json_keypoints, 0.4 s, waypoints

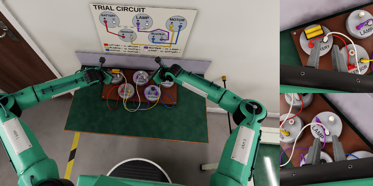R 715 -20 125, 33 55 -76, 86 -50 1, 24. L 699 213 125, 55 -32 -77, -51 -86 0, 24. Camera 167 -13 1047, 42 5 -91, 10 -100 -1
{"right": {"points": [675.6, -86.7, 216.4, 696.3, -9.1, 124.6, 734.2, -31.3, 124.9]}, "left": {"points": [632.4, 251.1, 216.9, 687.6, 193.6, 124.6, 709.9, 231.4, 124.7]}}

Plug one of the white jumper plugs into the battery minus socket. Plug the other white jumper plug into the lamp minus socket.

{"right": {"points": [653.4, -126.7, 287.4, 653.0, -37.0, 195.4, 732.4, -82.9, 196.1]}, "left": {"points": [593.8, 274.5, 288.8, 637.1, 196.4, 196.4, 683.4, 275.2, 196.8]}}
